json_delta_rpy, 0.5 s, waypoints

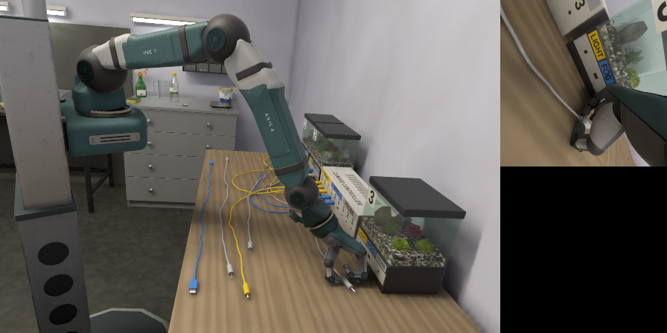R 443 -535 -2, -17 -35 -92, 90 -44 0, 10, tips 17 29 106, 18 65 108, 6 44 75. Base. Camera -91 -897 491, 53 77 -35, 84 -54 8

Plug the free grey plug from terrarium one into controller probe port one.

{"arm": {"position": {"x": -0.9, "y": 0.2, "z": -1.8}, "rotation": {"roll": 0.6, "pitch": -0.3, "yaw": -0.2}, "grip": 0.03, "thumb": {"thumb_x": 0.0, "thumb_y": 4.5, "thumb_z": -0.1}, "index": {"index_x": 0.4, "index_y": -7.4, "index_z": 0.0}, "middle": {"middle_x": 0.0, "middle_y": 0.3, "middle_z": 0.4}}}
